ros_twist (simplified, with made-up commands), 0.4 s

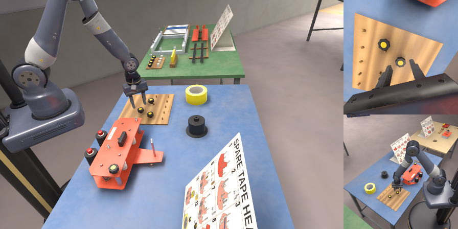R 427 -80 57, 0 0 -100, -100 10 0, 48. Base. Camera 159 -918 625, 38 70 -61, 84 -53 -9

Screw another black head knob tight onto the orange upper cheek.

twist: {linear: {x: 0.003, y: 0.006, z: -0.006}, angular: {x: 0.00, y: 0.00, z: 0.02}}
gripper: {position: 0.048}
cmd_vel: {linear: {x: 0.000, y: 0.000}, angular: {z: 0.000}}
